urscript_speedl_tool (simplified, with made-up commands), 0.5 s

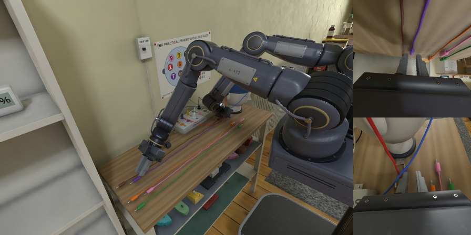R 254 544 920, 54 67 51, 69 0 -72, 18. L -202 544 523, -54 67 -52, 69 -1 -72, 18. Base. Camera 577, -5 50 86, 100 9 0

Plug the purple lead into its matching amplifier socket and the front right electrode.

right: speedl(in_tool([-0.003, -0.036, 0.037, 0.00, 0.00, 0.00]), a=5)
right: rq_move(214)
left: speedl(in_tool([0.001, -0.001, 0.041, 0.00, 0.00, 0.00]), a=5)
left: rq_move(213)
set_base([0.000, 0.000, 0.000])
